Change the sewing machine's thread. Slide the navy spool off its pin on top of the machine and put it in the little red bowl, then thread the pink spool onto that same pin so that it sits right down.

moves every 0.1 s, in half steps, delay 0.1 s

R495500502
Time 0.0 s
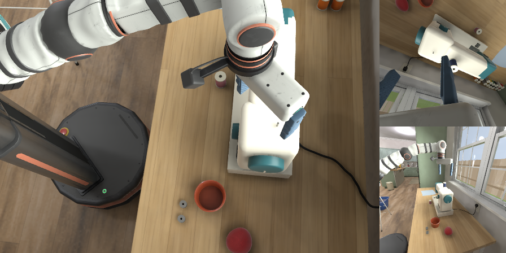C571 R509644313500600500438500578096e443608325

R496496500e501498498
R496484500e501488498
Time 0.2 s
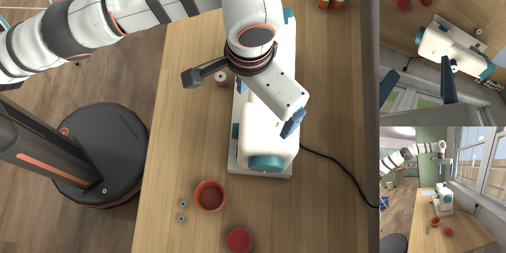C571 R509644313500600500438500578096e443608325

R496470500e501474498
R495456502e505468504
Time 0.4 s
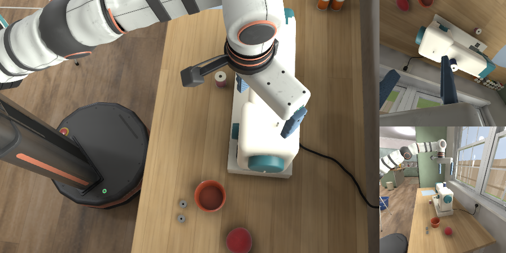C571 R509642313500600500438500578096e443606325

R495446502e509474513
R495446502e510472511
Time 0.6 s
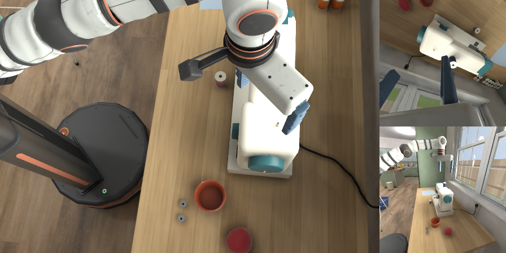C571 R509636313500600500438500578096e444602325

R497454501e503464503
R496456500e501458498
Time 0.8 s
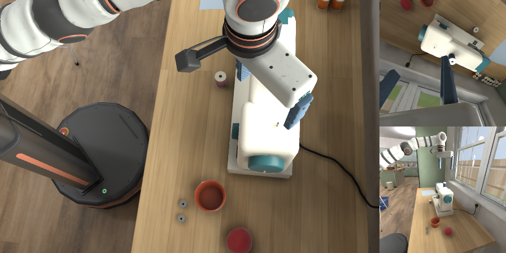C571 R509631313500600500438500578096e445599327

R496456500e499458497
R496454500e501458498
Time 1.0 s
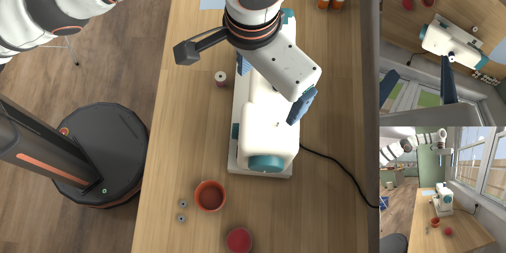C571 R509626313500600500438500578096e445594327

R495454502e501458498
R495456502e499456497
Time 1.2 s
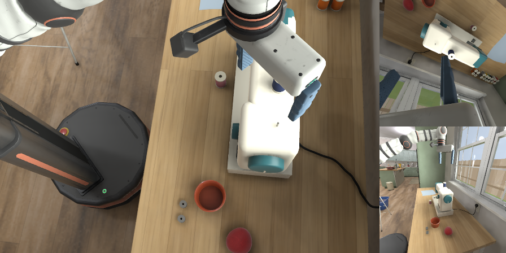C571 R509621313500600500438500578096e445589327

R495464502e493446486
R496478500e490452482
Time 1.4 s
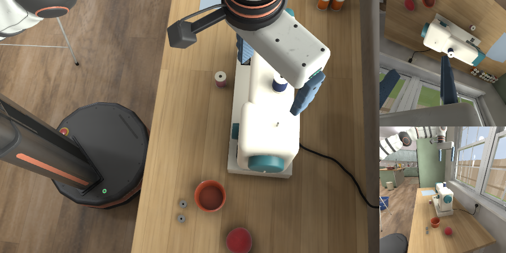C571 R509616313500600500438500578096e445584327

Re496482489
hold
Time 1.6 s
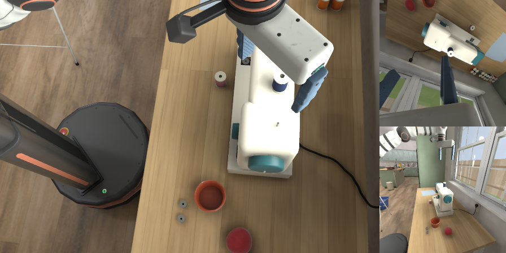C571 R509614313500600500438500578096e444578325

hold
hold
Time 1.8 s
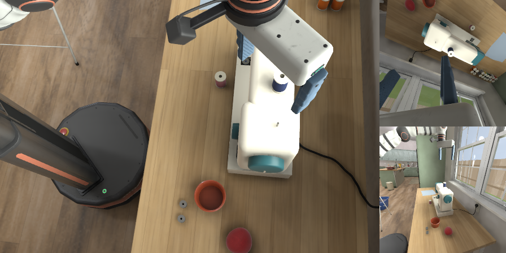C571 R509615313500600500438500578096e444578325

hold
R495512496495488498460
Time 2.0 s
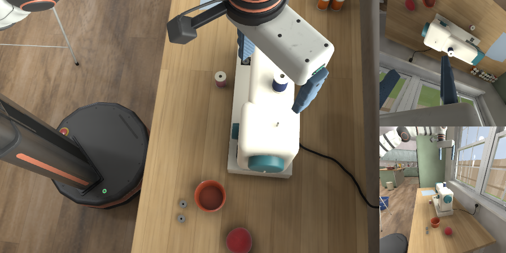C571 R509614313500600500438500578096e444578325

R497528492490474493500
R496542489485464489500
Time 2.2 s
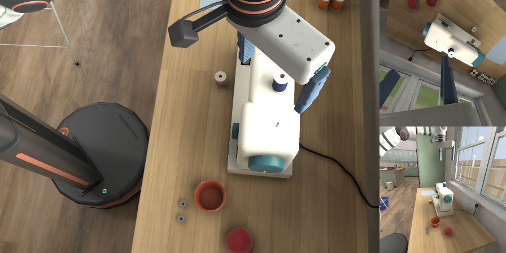C571 R509617312501600497433503574096e442576323

R495550487481458485500
R494556489480452482500
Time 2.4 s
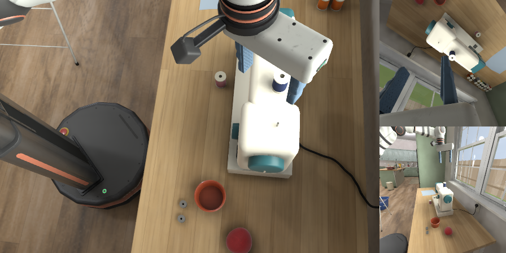C571 R509622311506599491423510563060e438572316

R494562493478446481500
R496566498476444480500
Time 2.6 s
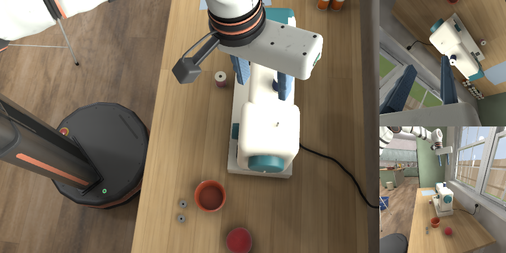C571 R508628309515598485413520546056e433572306

R501566503476444480500
R503554508479454484500
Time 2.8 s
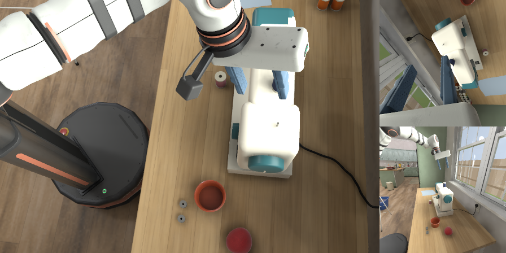C571 R508636309526595481408531524056e431580294

R504540511483468488500
R502534510485476493500
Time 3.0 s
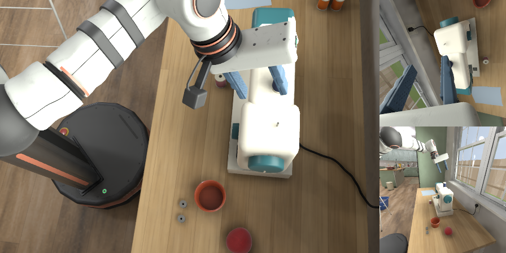C571 R509641310536591480407537506056e432594286

R501532507485478493500
R504534511483476494500e518660528
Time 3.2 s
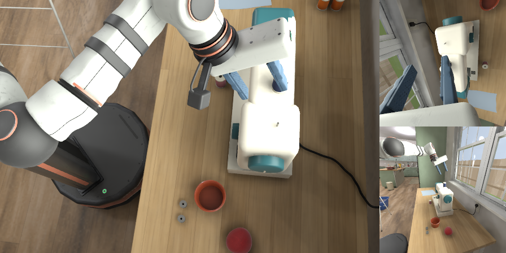C571 R510644311540589478408540496056e433605284

R512546523475468493500e517672569
R516556533466462493500
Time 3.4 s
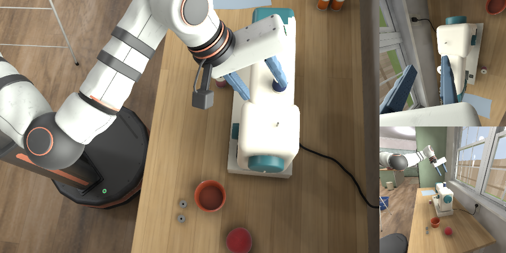C571 R511648313545586477411542484056e435622287

R513552543461466500500
R509542548458472505500
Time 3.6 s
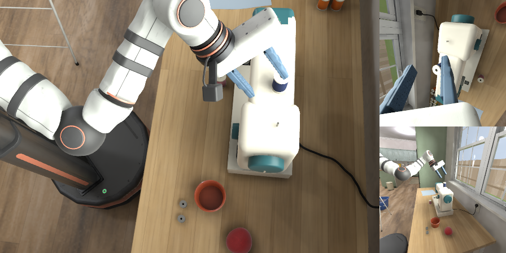C571 R513654317551582473416541465056e436640297

R505536553456476511500
R500528555451478517500
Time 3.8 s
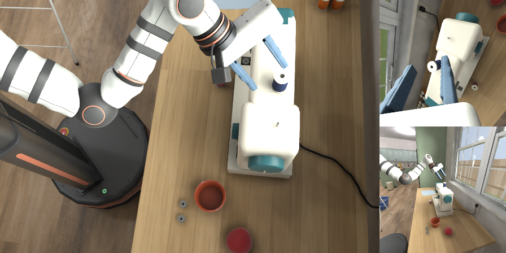C571 R515658323552578466419533451056e437652313

R497520551451482522500
R496510538459488519500
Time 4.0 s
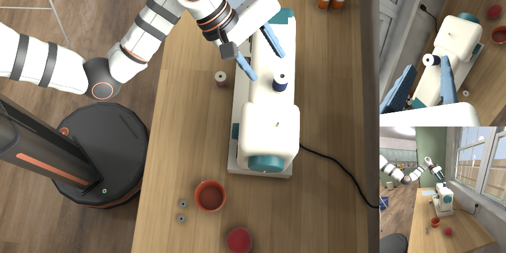C571 R515661329549575456421517440056e436656329

R495504520473492512500
R495500506
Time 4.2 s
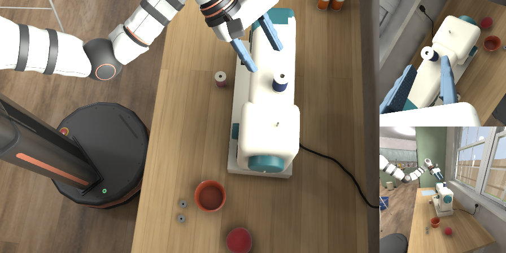C571 R515661333546572448423503436056e436656339

hold
R496498498500500500500
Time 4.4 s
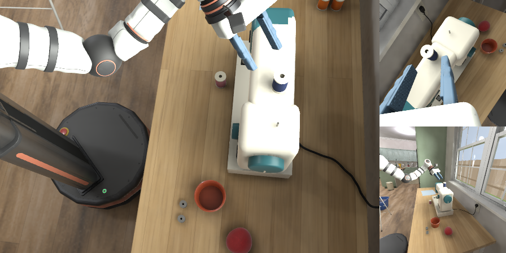C571 R515662334546571446424500435056e436656342

hold
hold
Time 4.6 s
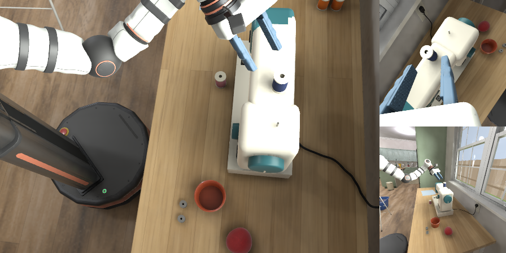C571 R515662333546571446424500435056e436656342

hold
hold
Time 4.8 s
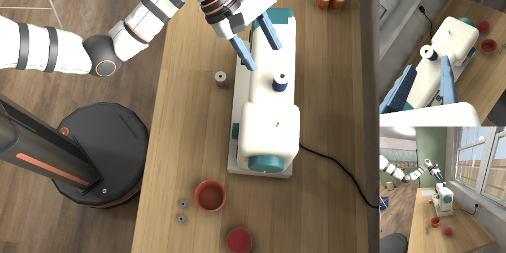C571 R515662334546571446424500435056e436656342

R495496498
R494496499
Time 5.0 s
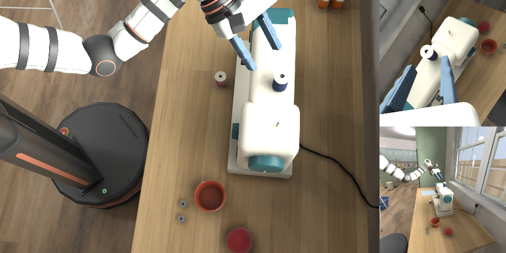C571 R515662333546571446424500435056e436656342

hold
hold
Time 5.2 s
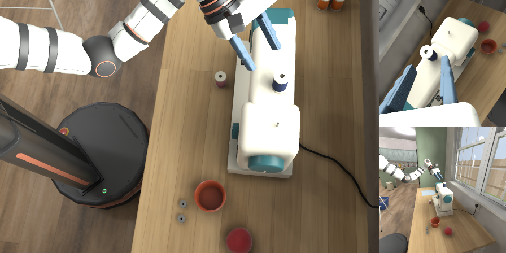C571 R514661333546571446424500435056e436656342

R512512497
R528526491500500500496
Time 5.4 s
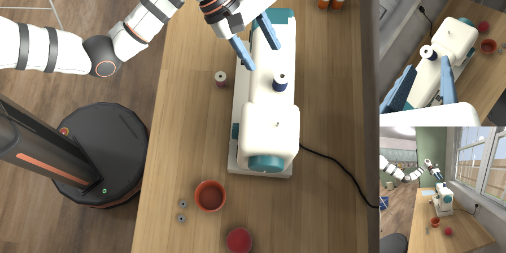C571 R515662333546571446424500435056e436656342

R539538482
R541544477501500498493
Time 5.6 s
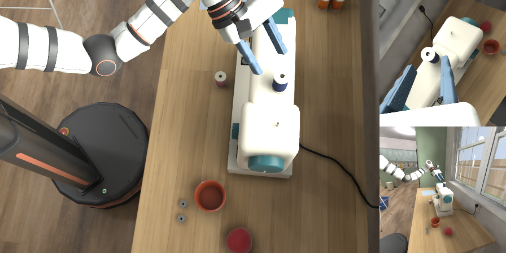C571 R519665332545571446424500435056e436655341

R533536480
R522526486501498498493
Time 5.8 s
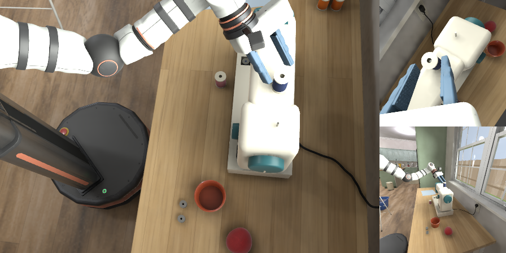C571 R524671329545571446423500436049e438653341

R510514492
R503504497498500499460
